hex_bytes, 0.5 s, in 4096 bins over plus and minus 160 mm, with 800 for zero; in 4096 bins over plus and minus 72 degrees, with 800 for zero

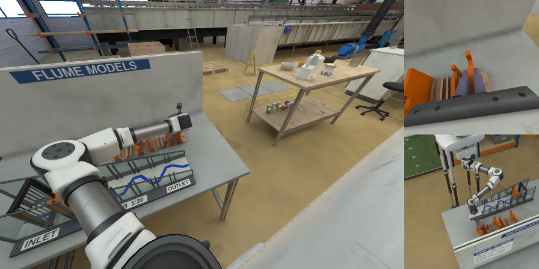R -148 474 613, -31 61 73, 92 0 40, 11. Base. Camera 591, 0 67 74, 100 0 0

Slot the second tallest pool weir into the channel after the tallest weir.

A2A7BD62A800800800FFC800800800
